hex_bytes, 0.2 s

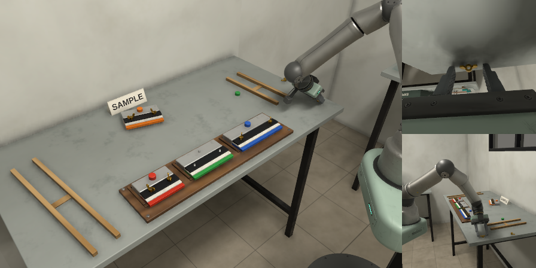R 460 749 1216, 57 71 41, -58 0 82, 48. Camera 768, 0 61 79, 100 0 0

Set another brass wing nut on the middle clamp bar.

8178028138008008008F5
